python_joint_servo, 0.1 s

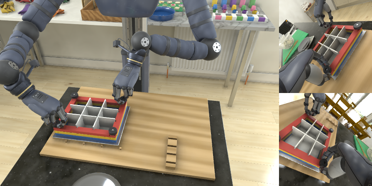R joints 45 29 -41 70 79 -77 -63, 579 -165 82, 0 0 -100, 12 99 0, 19, tips 15 29 124, 23 63 125, 6 63 124, -10 43 56, -22 42 51. L joints 23 27 -54 121 14 -79 36, 423 38 81, 0 0 -100, -90 44 0, 19, tips 14 -30 124, 23 -64 125, 7 -64 125, -10 -43 56, -22 -42 51. Torso joints 873. Base. Camera 1074 203 635, -77 -12 -62, -14 99 -2
right.servo_j([0.784, 0.509, -0.718, 1.229, 1.379, -1.341, -1.107])
right.gripper.move(0.019)
right.move_thumb(0.015, 0.029, 0.124)
right.move_index(0.023, 0.063, 0.125)
right.move_middle(0.006, 0.063, 0.124)
right.move_ring(-0.010, 0.043, 0.056)
right.move_little(-0.022, 0.042, 0.051)
left.servo_j([0.393, 0.473, -0.944, 2.115, 0.236, -1.386, 0.637])
left.gripper.move(0.019)
left.move_thumb(0.014, -0.030, 0.124)
left.move_index(0.023, -0.064, 0.125)
left.move_middle(0.007, -0.064, 0.125)
left.move_ring(-0.010, -0.043, 0.056)
left.move_little(-0.022, -0.042, 0.051)
torso.move(0.873)
base.move(0.000, 0.000, 0.000)

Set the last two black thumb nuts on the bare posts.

right.servo_j([0.640, 0.569, -0.660, 1.478, 1.111, -1.142, -0.531])
right.gripper.move(0.004)
right.move_thumb(0.018, 0.056, 0.114)
right.move_index(0.022, 0.047, 0.120)
right.move_middle(0.006, 0.053, 0.121)
right.move_ring(-0.011, 0.042, 0.056)
right.move_little(-0.021, 0.041, 0.051)
left.servo_j([0.515, 0.590, -0.986, 2.048, 0.632, -1.158, 0.227])
left.gripper.move(0.004)
left.move_thumb(0.016, -0.057, 0.114)
left.move_index(0.021, -0.050, 0.120)
left.move_middle(0.005, -0.050, 0.119)
left.move_ring(-0.011, -0.043, 0.056)
